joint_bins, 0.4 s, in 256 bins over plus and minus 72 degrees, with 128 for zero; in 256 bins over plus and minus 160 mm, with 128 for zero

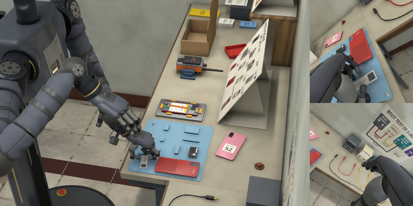R joints 74 73 -44 133 76 -95 54, 430 -282 366, 0 0 -100, 100 0 0, 96, tips 15 -12 123, 21 106 124, 4 106 125, -13 107 122, -28 104 102. L joints 17 0 -57 99 -19 -92 63, 431 -51 10, 0 0 -100, -99 -14 0, 16, tips 17 -25 106, 17 -69 107, 6 -43 74, -10 -40 66, -21 -39 60. Torso joints 746. Base. Camera 841 -1369 1339, -21 76 -61, 97 23 -4

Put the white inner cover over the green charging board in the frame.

128 128 128 128 128 128 128 255 128 128 128 128 128 128 128 128 128 128 128 128 128 128 128 127 128 127 125 128 132 130 43 128 128 128 128 128 128 128 128 128 128 128 128 128 128 128 128 128 128 128
